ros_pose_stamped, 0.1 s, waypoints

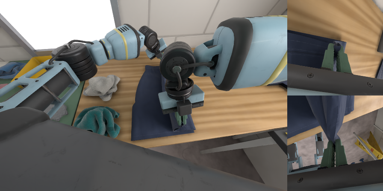R 346 -76 932, -24 -34 -91, 36 -90 24, 4. L 768 48 886, 53 -36 -77, 31 -76 57, 8. Base. Head 15 55. Camera 200 18 1251, 55 15 -82, 26 -97 0
right_pose: {position: {x: 0.3464, y: -0.0764, z: 0.9315}, orientation: {x: 0.963, y: 0.164, z: -0.151, w: 0.152}}
right_gripper: {position: 0.0043}
left_pose: {position: {x: 0.7683, y: 0.0481, z: 0.8863}, orientation: {x: 0.911, y: 0.232, z: 0.225, w: 0.257}}
left_gripper: {position: 0.0077}
base: {forward: 0.0000, left: 0.0000, turn_left: 0.000}
head: {pan: 0.261, tilt: 0.961}

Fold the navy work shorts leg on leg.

right_pose: {position: {x: 0.3387, y: -0.0474, z: 0.9015}, orientation: {x: 0.962, y: 0.160, z: -0.141, w: 0.170}}
right_gripper: {position: 0.0061}
left_pose: {position: {x: 0.7645, y: 0.0626, z: 0.8713}, orientation: {x: 0.915, y: 0.230, z: 0.212, w: 0.254}}
left_gripper: {position: 0.0049}
base: {forward: 0.0000, left: -0.0001, turn_left: 0.000}
head: {pan: 0.259, tilt: 0.961}
